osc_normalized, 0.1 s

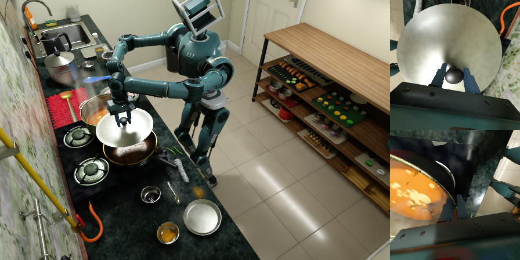R 494 -30 1063, -3 18 -98, -95 -32 -3, 10. L 574 261 1181, 9 5 -99, 100 1 9, 39. Base. Camera 705 1129 1992, -34 -60 -72, -87 49 0

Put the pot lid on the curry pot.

[-0.007, 0.003, 0.000, 0.000, 0.000, 0.000, 1.00, 0.000, 0.000, 0.000, 0.000, 0.000, 0.000, 1.00, 0.000, 0.000, 0.000]
